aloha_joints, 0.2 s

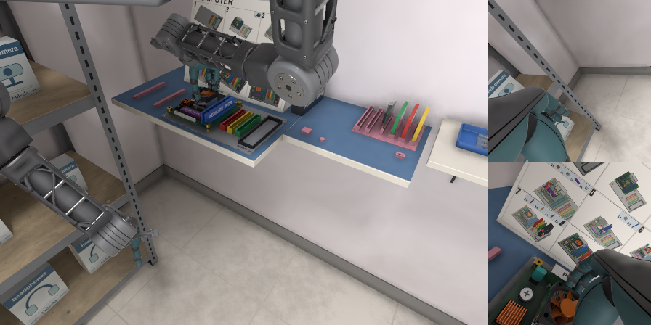R joints 18 13 -61 96 -14 -91 86, 440 -23 946, -1 1 -100, 90 -44 -1, 51, tips 15 13 124, 24 79 125, 6 79 125, -10 42 56. L joints -9 7 -83 45 -48 -63 145, 76 111 632, -1 0 -100, -88 -48 1, 96, tips 15 12 123, 21 -106 124, 4 -106 125, -13 -107 122. Torso joints 576. Camera -371 -267 1364, 76 11 -64, 15 -99 0
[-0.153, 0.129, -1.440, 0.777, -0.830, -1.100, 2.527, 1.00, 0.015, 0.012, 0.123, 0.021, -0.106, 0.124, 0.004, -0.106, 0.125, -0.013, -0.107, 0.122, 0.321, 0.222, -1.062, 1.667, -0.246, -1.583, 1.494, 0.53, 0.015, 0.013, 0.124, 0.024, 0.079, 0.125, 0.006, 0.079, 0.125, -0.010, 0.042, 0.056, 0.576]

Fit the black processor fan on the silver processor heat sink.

[-0.157, 0.134, -1.441, 0.786, -0.830, -1.104, 2.526, 1.00, 0.015, 0.012, 0.123, 0.021, -0.106, 0.124, 0.004, -0.106, 0.125, -0.013, -0.107, 0.122, 0.298, 0.228, -1.073, 1.638, -0.256, -1.551, 1.514, 0.38, 0.022, 0.070, 0.099, 0.021, 0.048, 0.116, 0.005, 0.049, 0.114, -0.010, 0.041, 0.057, 0.575]
